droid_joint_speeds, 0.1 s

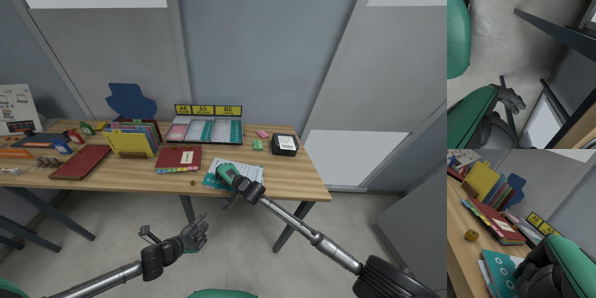R joints 28 22 -54 88 7 -18 27, 533 53 871, 44 35 -83, 64 52 56, 0, tips 21 44 80, 18 49 125, 6 44 75, -10 40 66, -22 39 60. L joints -1 53 -54 116 -10 -26 -133, 361 95 813, 80 -60 -5, 4 -3 100, 60, tips 15 -9 125, 24 -84 125, 7 -84 126, -10 -40 66, -21 -39 59. Torso joints 338. Base. Head 3 38. Camera 103 4 1404, 76 4 -65, 5 -100 0

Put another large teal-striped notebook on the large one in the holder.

[0.00, 0.00, 0.00, 0.00, 0.00, 0.00, 0.00, 1.00, 0.000, 0.000, 0.000, 0.000, 0.000, 0.000, 0.000, 0.000, 0.000, 0.000, 0.000, 0.000, 0.000, 0.000, 0.000, 0.00, 0.00, 0.00, 0.00, 0.00, 0.00, 0.00, 0.38, 0.000, 0.000, 0.000, 0.000, 0.000, 0.000, 0.000, 0.000, 0.000, 0.000, 0.000, 0.000, 0.000, 0.000, 0.000, 0.000, 0.000, 0.000, 0.00, 0.00, 0.00]
